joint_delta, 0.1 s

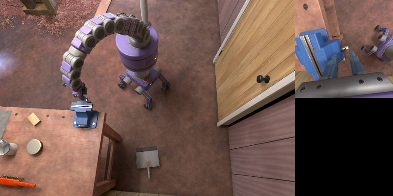R joints 79 14 8 16 -10 22 -123, 58 -608 999, 4 -8 -100, -60 79 -9, 34. Torso joints 61. Base. Camera 709 -631 2152, -25 23 -94, 76 65 -4

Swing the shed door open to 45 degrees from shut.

R495494507501506504502516
